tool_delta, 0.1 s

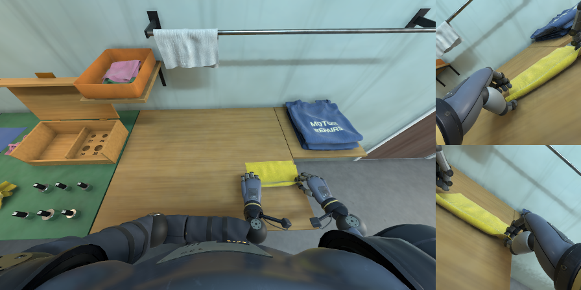R 362 634 242, -16 85 50, -12 -52 84, 0, tips 16 43 122, 20 58 125, 4 58 125, -13 54 122, -28 56 109. L 155 628 234, 11 85 52, -5 52 -85, 32, tips 16 -23 124, 21 -70 125, 4 -70 126, -13 -71 122, -27 -73 109. Base. Head -3 54. Camera 1454, 0 81 58, 100 0 0

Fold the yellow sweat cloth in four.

R500500500t500505498i500494498m500498499r500500500l500500500 L475505493500501501508t499507500i500498500m500498500r500497500l500499500 B500500500 E500500
